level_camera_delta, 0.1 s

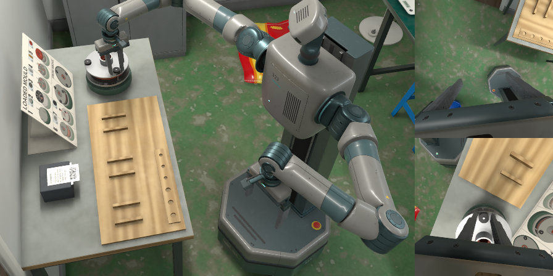R -335 1482 1513, 1 100 0, -85 0 -52, 39. L 215 1314 758, 0 100 0, -60 0 80, 128. Base. Camera 1608, 3 79 61, 100 -3 0

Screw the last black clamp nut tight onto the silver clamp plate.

R500500500500425501500 L500500500 B500500500
